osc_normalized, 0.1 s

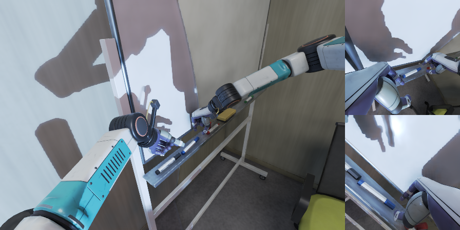R 504 -260 1009, 6 -3 -100, 100 6 6, 11, tips 15 25 122, 15 67 123, 6 36 87, -9 31 78, -18 32 70. L 458 -69 1071, -49 -68 -54, -84 20 50, 13, tips 15 -25 122, 15 -70 123, 7 -36 87, -8 -31 78, -18 -32 70. Camera 149 247 1419, 63 -62 -47, -72 -69 -7

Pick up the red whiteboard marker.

[-0.009, -0.130, 0.019, -0.104, -0.006, -0.036, 0.91, -0.006, -0.044, 0.017, -0.012, 0.063, 0.011, -0.006, 0.006, 0.019, 0.000, 0.006, 0.012, -0.006, 0.000, 0.012, 0.000, 0.000, 0.000, 0.000, 0.000, 0.000, 0.73, 0.000, 0.000, 0.000, 0.000, 0.000, 0.000, 0.000, 0.000, 0.000, 0.000, 0.000, 0.000, 0.000, 0.000, 0.000]
